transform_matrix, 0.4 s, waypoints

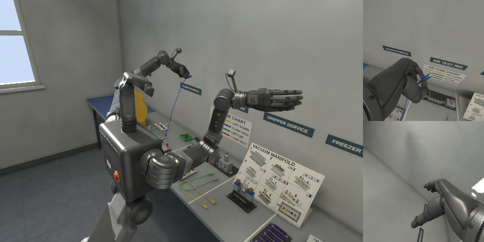R 416 -409 729, 86 -50 10, -51 -83 21, 96, tips 15 -12 123, 21 106 124, 4 106 125, -13 107 122, -28 104 102. L 558 311 619, 36 -53 -76, -83 -55 -1, 0, tips 18 -36 106, 19 -56 108, 7 -46 62, -10 -43 56, -22 -42 51. Base. Camera -299 -735 924, 56 72 -41, 80 -60 3
right matrix: 0.018 -0.511 0.859 0.416 0.234 -0.833 -0.501 -0.409 0.972 0.210 0.105 0.729; gripper: 0.096; thumb: 0.015 -0.012 0.123; index: 0.021 0.106 0.124; middle: 0.004 0.106 0.125; ring: -0.013 0.107 0.122; little: -0.028 0.104 0.102
left matrix: 0.418 -0.832 0.365 0.558 -0.640 -0.555 -0.532 0.311 0.645 -0.011 -0.764 0.619; gripper: 0.000; thumb: 0.018 -0.036 0.106; index: 0.019 -0.056 0.108; middle: 0.007 -0.046 0.062; ring: -0.010 -0.043 0.056; little: -0.022 -0.042 0.051
base: 0.000 0.000 0.000

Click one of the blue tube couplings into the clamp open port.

right matrix: 0.019 -0.510 0.860 0.416 0.234 -0.834 -0.500 -0.409 0.972 0.211 0.104 0.729
left matrix: 0.490 -0.724 0.486 0.548 -0.521 -0.690 -0.503 0.241 0.699 -0.007 -0.715 0.655; thumb: 0.020 -0.048 0.099; index: 0.021 -0.044 0.101; middle: 0.007 -0.045 0.063; ring: -0.010 -0.044 0.056; little: -0.021 -0.041 0.051
base: 0.000 -0.001 0.000
